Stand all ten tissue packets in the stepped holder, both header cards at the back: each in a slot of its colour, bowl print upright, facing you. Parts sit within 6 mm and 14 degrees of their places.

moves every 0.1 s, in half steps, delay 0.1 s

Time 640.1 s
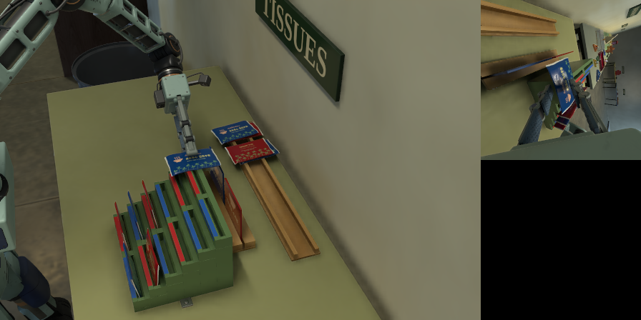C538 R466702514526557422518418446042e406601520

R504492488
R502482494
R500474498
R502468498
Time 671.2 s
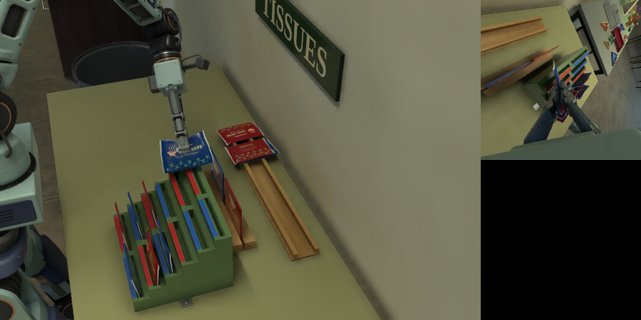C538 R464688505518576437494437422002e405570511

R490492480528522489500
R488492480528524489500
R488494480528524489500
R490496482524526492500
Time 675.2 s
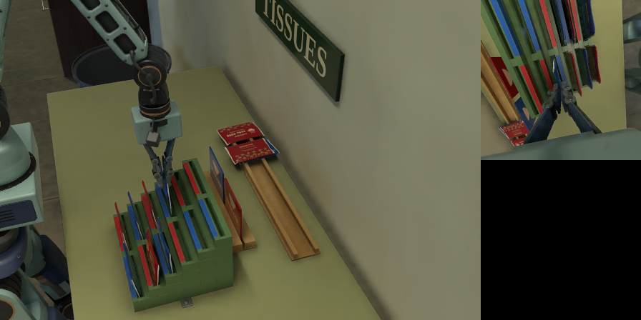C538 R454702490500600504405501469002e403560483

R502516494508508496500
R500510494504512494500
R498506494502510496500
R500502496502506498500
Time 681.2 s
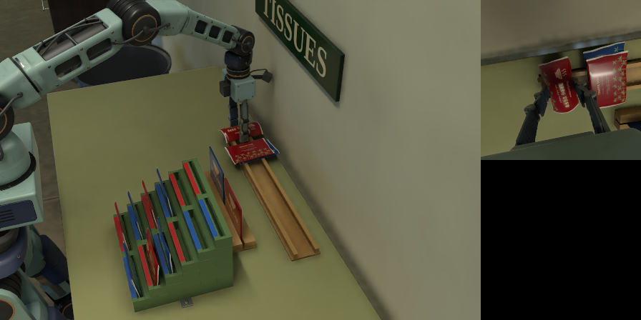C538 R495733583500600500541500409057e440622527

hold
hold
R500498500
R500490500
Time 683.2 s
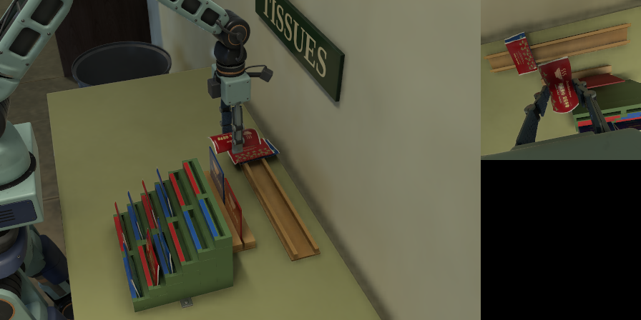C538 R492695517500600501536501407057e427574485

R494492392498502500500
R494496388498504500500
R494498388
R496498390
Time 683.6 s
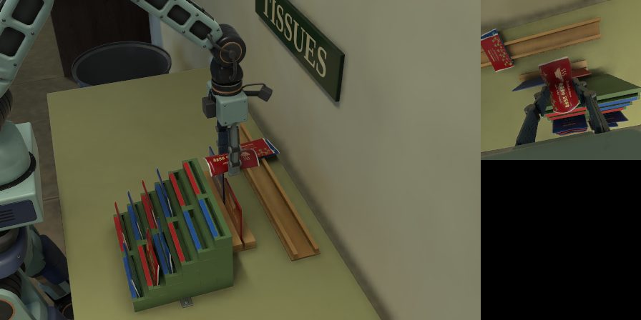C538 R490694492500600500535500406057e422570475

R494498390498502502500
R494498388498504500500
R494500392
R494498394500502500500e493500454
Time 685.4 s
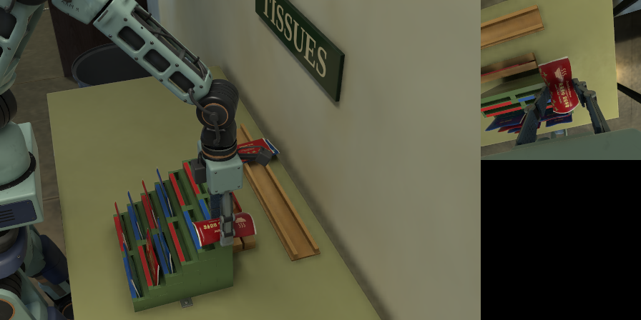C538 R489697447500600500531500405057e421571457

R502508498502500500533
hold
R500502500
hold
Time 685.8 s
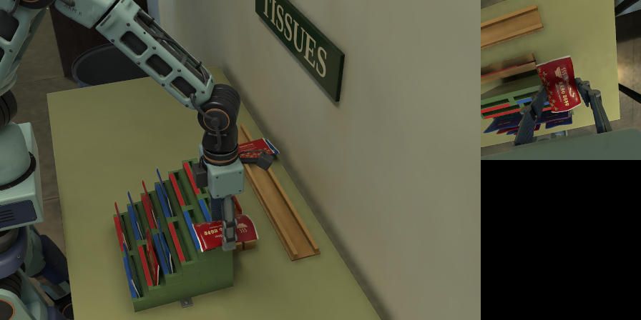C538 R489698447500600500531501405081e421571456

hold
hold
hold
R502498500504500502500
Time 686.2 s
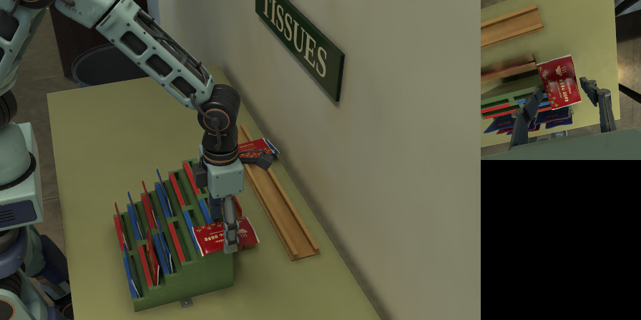C538 R489698447500600500531500405090e421571456

R504496498512500504500
R508494494520500508500
R510494490528502509500
R512496484534500511500
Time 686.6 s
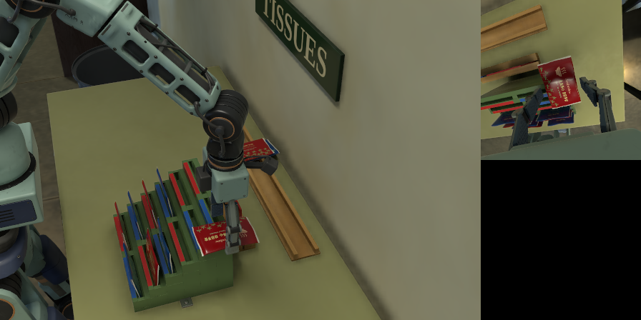C538 R490697446495599514531515406090e424575449

R510500476536500511500
R509502472536500511500
R509500472536500511500
R509500474534500511500
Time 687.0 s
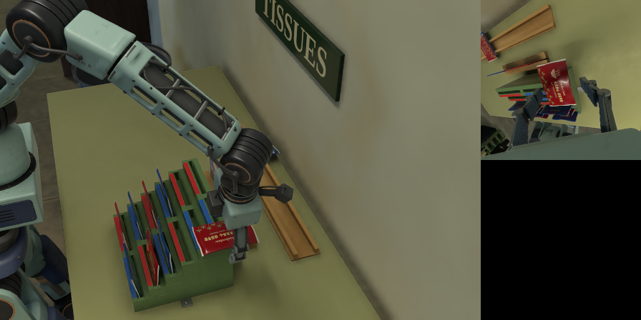C538 R493696440486590541528543414090e430588434

R510502476534500511460
R508510482534502511460
R504516490534502511460
R502518496532500511465
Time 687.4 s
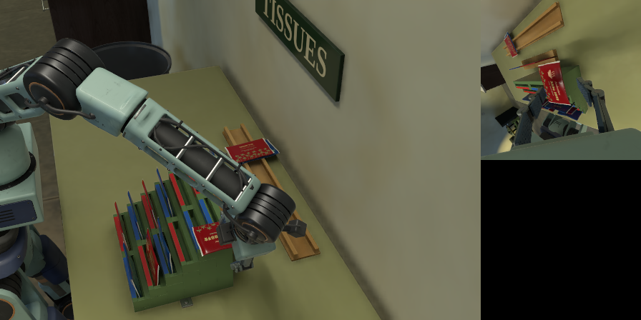C538 R494698436479575563523566428063e435606422

R502518498530500509500
R498514508526500507500
R494508514520500506500
R494502516512500504500
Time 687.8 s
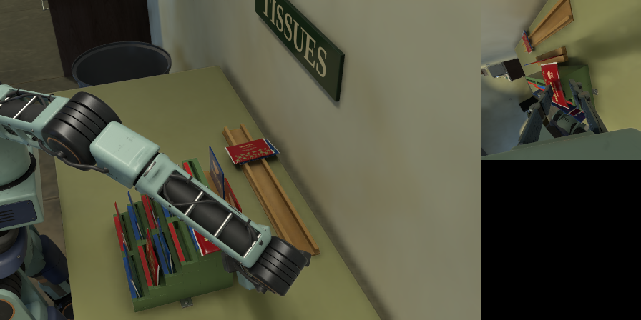C538 R494701437475560576519580443042e439621418

R496502512508500504500
hold
hold
hold
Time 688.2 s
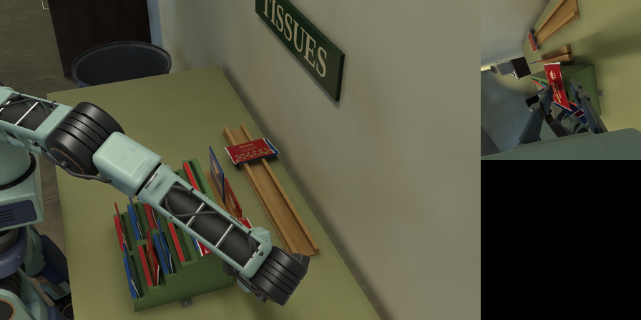C538 R493701439474557578518582446042e439623417

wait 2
R494504508
R488506516498502498500
R488504518
R490498516
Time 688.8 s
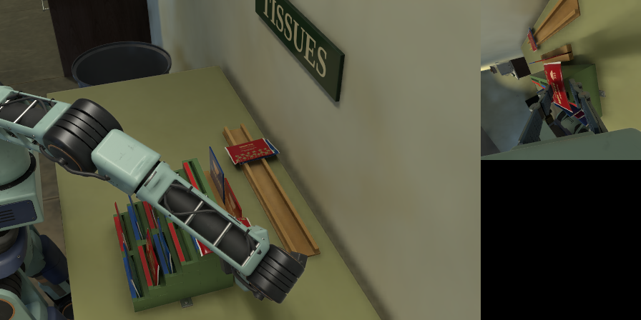C538 R492702441475558578518582445042e438619417

R496492512
R498482506
R500474502
R500470502
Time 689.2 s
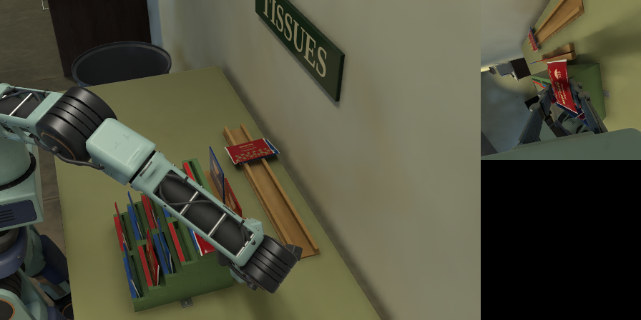C538 R491699443475558578518582445042e437615418

R498470502
R498474504500498500465
R498484504
R500494504
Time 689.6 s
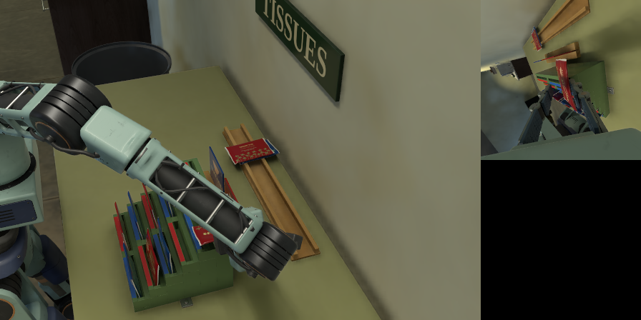C538 R490693444475558577518581445040e436611419

hold
hold
hold
hold
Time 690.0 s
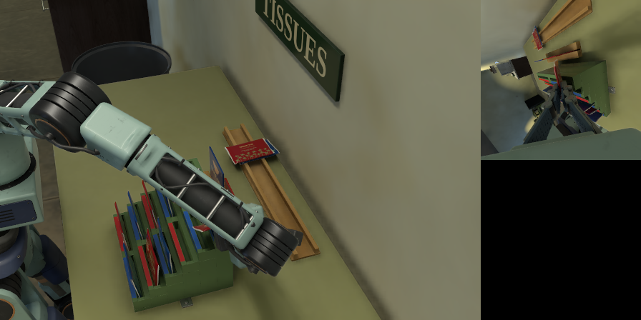C538 R490693444474558577518582445003e436611419

R498492500500500498500
R494482502498496496500
R490480504494490490500
R486486506490486482500
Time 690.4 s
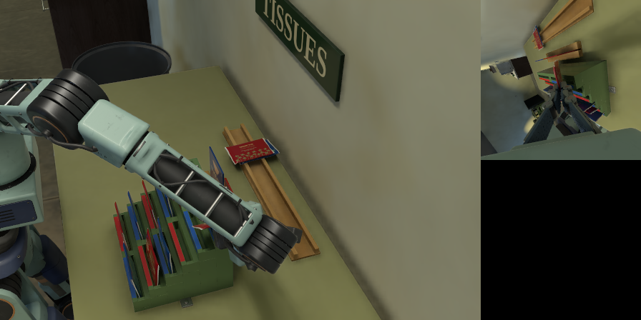C538 R490690444474559576521580445003e434607420

R482488508486482478500
R478488508483478474500
R478490508483478474500
R478490506483476474500
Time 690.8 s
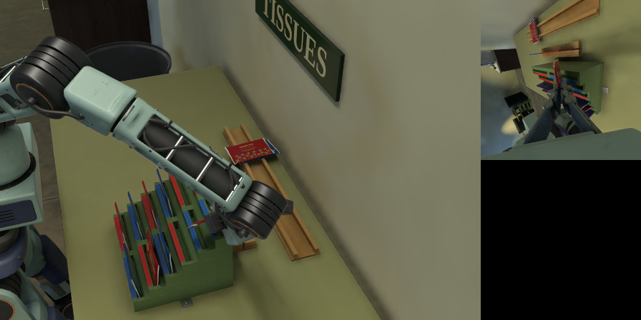C538 R486688446476572565543568441002e428593425

R478490508483476474500
R478492508483478474500
R478492508483478474500
R478494508486476476500
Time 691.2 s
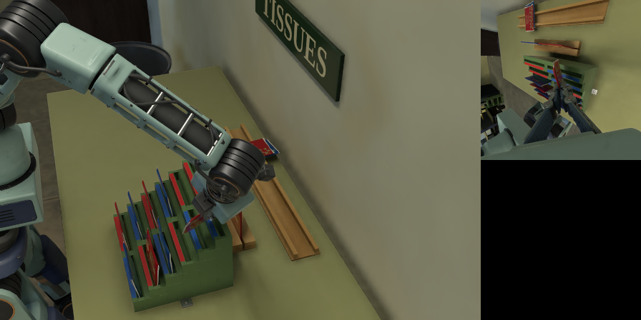C538 R481686448481583552565550443002e419581431

R480496508490472478500
R482500506492468482500
R486500506494466484500
R486500506494464486500
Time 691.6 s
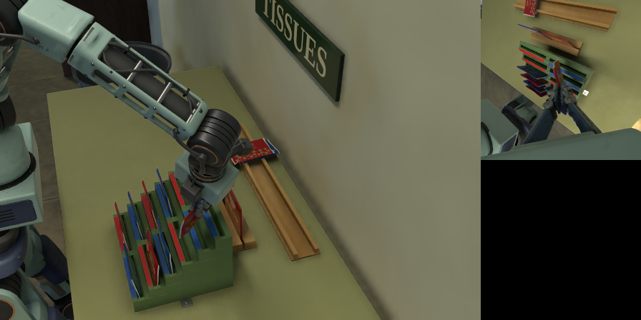C538 R477686450485590541583534456002e414574435

R484500506494464486500
R484500506496466486500
R486500504496466486500
R486500504494466486500
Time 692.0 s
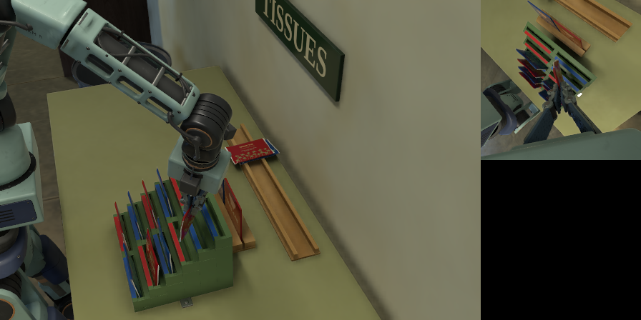C538 R473685451485593533595523479002e410571438

R486500506494466486500e476484508
R484500508496464486500
R484500504496464486500
R486500504494466486500
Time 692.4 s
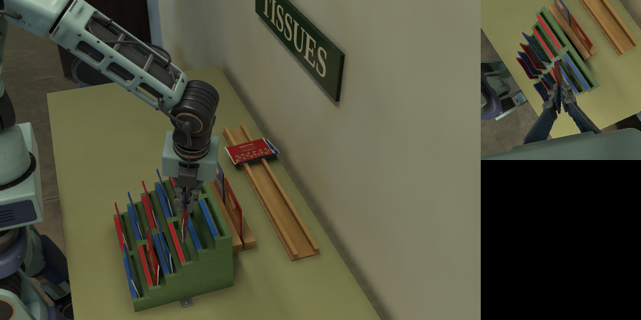C538 R470686452488596526599511504002e405568440

R486502506496470486500
R488506506496472488500
R490518502496478490500
R494530504498484494500
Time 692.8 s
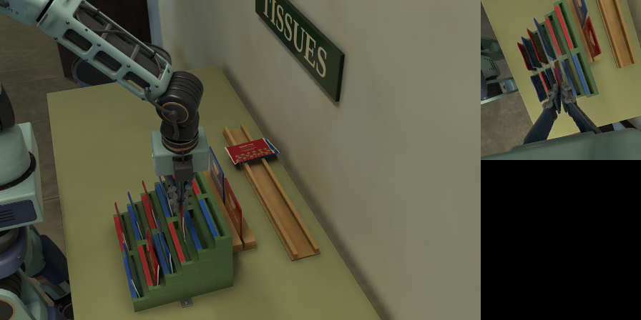C538 R468687453493598519596502526002e402565443

R496530502500492496500
R500522500
R500510500
hold
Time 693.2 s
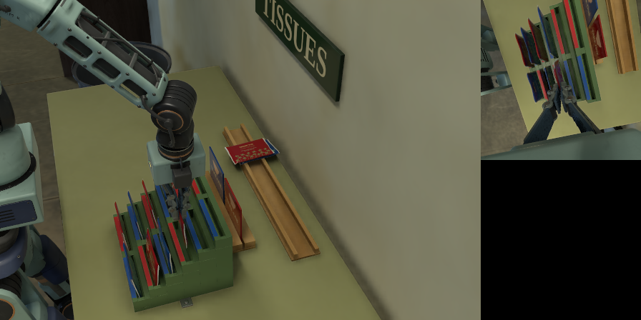C538 R467692454494598519595499531002e403566441

R500500500
hold
hold
R502508502498500500500
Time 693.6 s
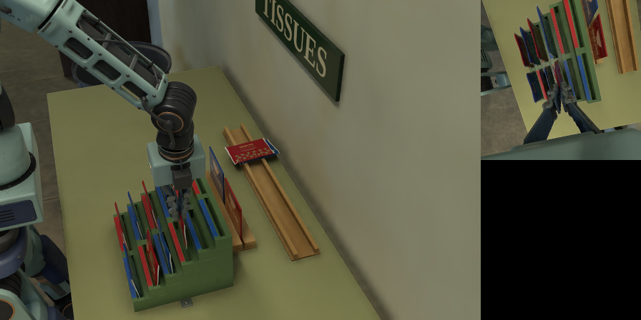C538 R467692454494598519595500531002e403566441

R502516504496500500500
R502524502496500500500
R500526500
R500520496
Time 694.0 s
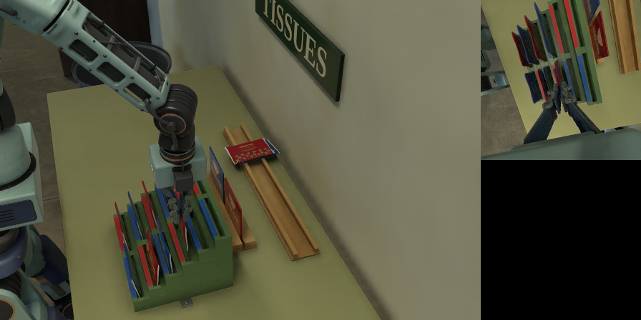C538 R467696454494598516595500531002e406568441

R504514492
R506508486
R506502482
R502502488492500496500
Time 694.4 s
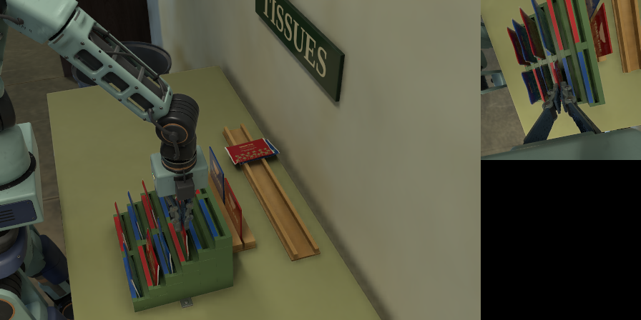C538 R468699452494598516595500531002e408569439

R498508502482500492500
R496512512476500490500
R496516512476502490500
R496518510482502492500
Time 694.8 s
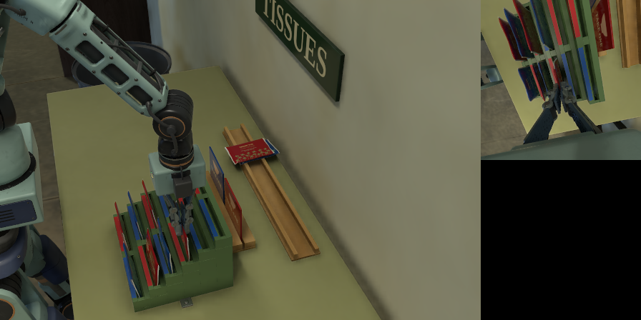C538 R468701453500600503595499531002e408566448

R496518510488502492500
R496514508496508492500
R496510506500512492500
R498506502500510494500
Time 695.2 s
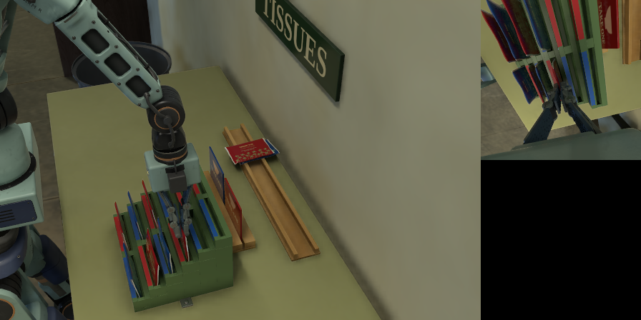C538 R467705455505600496596496527002e409565452

R498504502500506498500
hold
R500500500
hold
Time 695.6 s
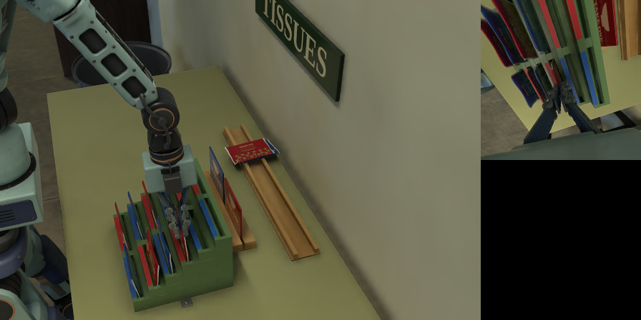C538 R466705455507600496597494523002e409565453

hold
R500500500500502500508
hold
hold
hold
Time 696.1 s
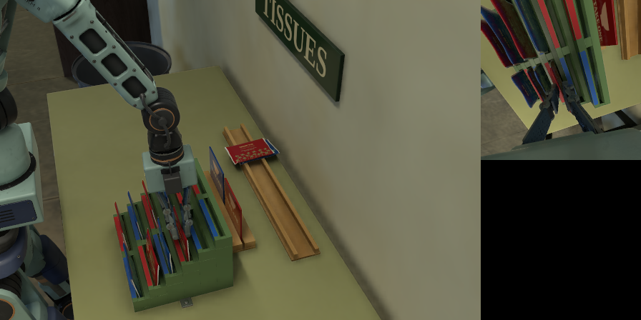C538 R466705455507600496597494522014e409565453

hold
R502488500
R502472502
R506454520502506500500
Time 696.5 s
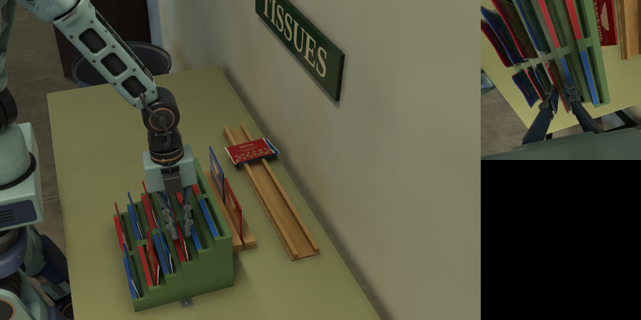C538 R467704455507600496597494522014e407564454

R515442544502516500540
R525456567502526500540
R532482585502532502540
R536500595502536502540
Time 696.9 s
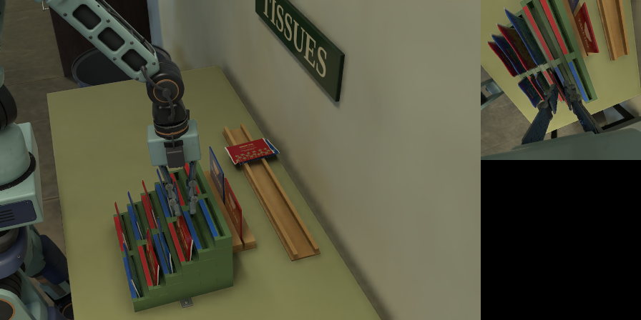C538 R470694466506600496600494508028e405562460

R536504597502536500540
R536502597502536500540
R536502597502538500527
R536504597504536500500
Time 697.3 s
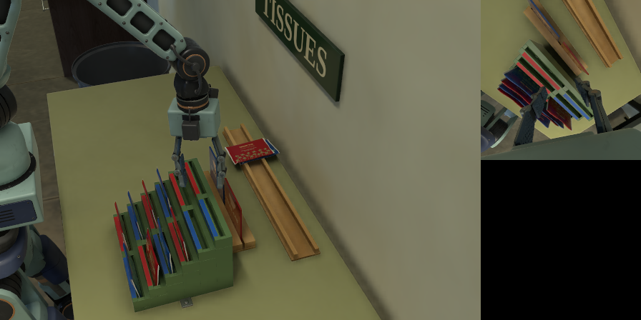C538 R478694488504600496598495480083e415566468

R536504597504536500500
R536508597502536500500
R536518597502536500500
R536528597504536500500
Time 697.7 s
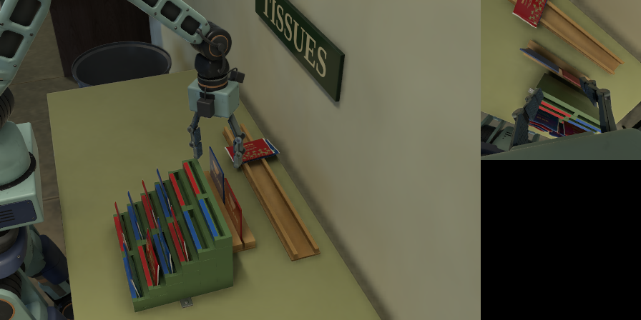C538 R486696509502600496589497454089e426572479

R536536591504536498500
R534542589502534498500
R534544593502534500500
R536544593504534500500
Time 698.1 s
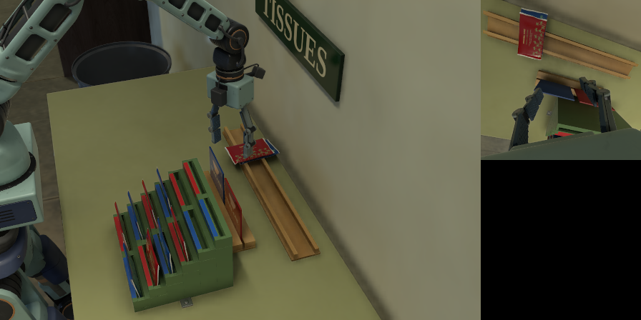C538 R493704530500600497573498432089e436584492

R534544589504534498500
R532542585504532498500
R532540581502530498500
R527536569502526498500
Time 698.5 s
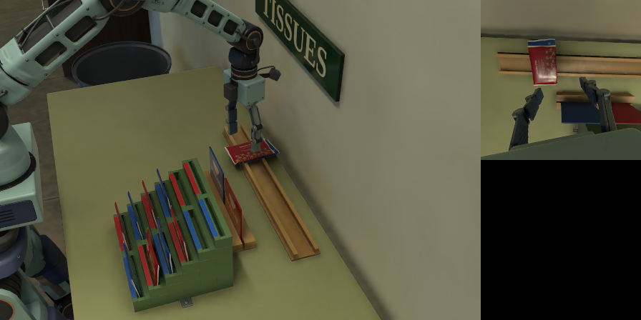C538 R501714549499600499553499415089e442599505

R521534556502520498500
R513526534502512498500
R506520518502506498500
R504510506
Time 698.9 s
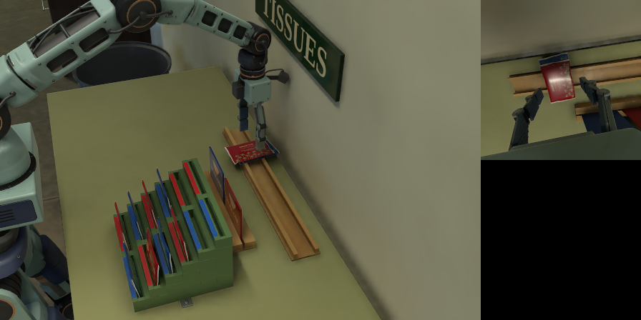C538 R504720560499600499542500409089e444608512

R502504500502500500500
hold
hold
hold
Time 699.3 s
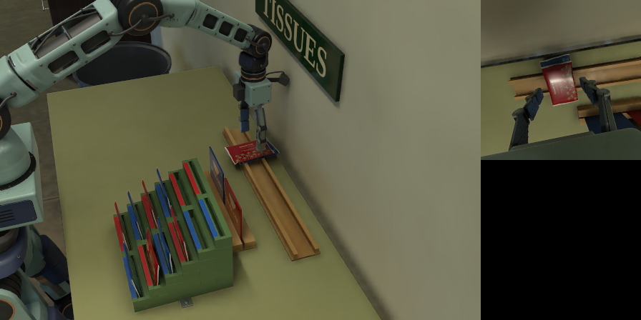C538 R505721560500600500541500409089e445608511

R494512498500504500500
R490524496500506498500
R490532496500506498500
R494532498500504500500
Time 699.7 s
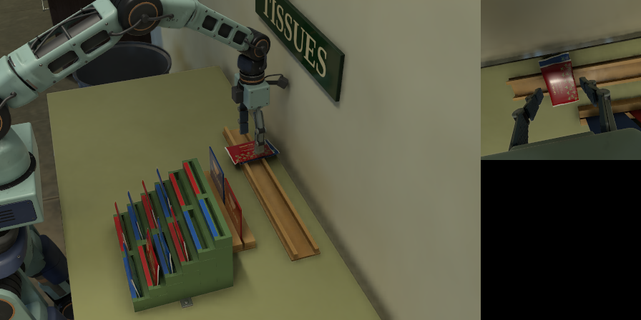C538 R503725560500600500539500408089e445609512

R496528500
R500520502500500500468
R500510500
R500504500
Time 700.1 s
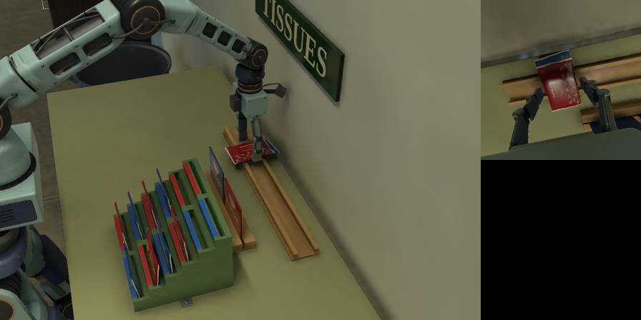C538 R503730559500600500537500407087e445611513

hold
hold
hold
hold
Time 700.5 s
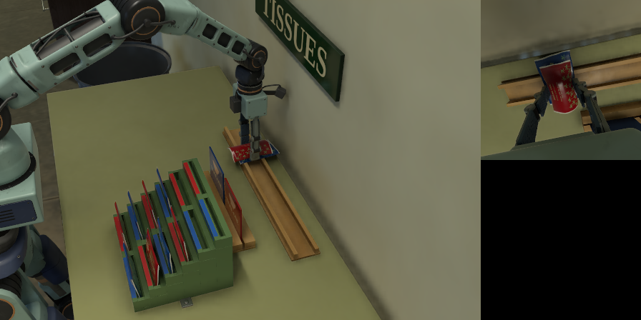C538 R503730559500600500537500407057e445611513

hold
hold
R500490500
R498478498
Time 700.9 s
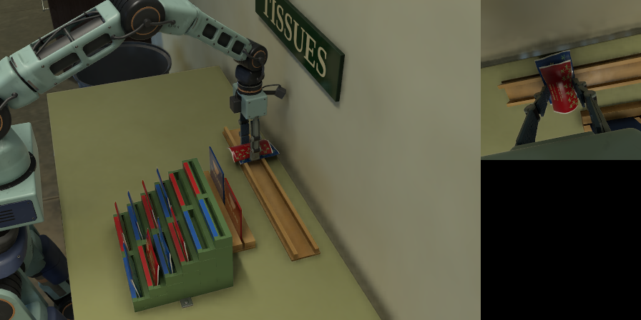C538 R503730559500600500537500407057e445611513

R492458490
R486442480
R477426464500502500500e479432464
R469418453
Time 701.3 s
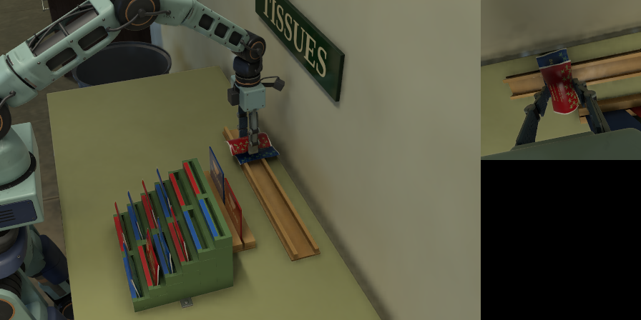C538 R501720556501600500537500407057e442600508

R463416441
R455422433498502502500
R448434423498504502500
R446446419500504502500
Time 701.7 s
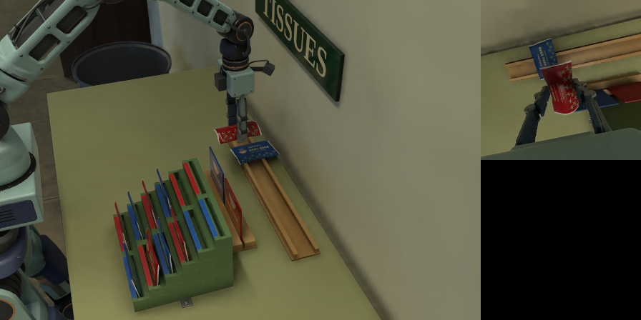C538 R492702543501600500536500407057e431581497

R442458413500504502500
R440470411498504502500
R442482413498504502500
R444490415
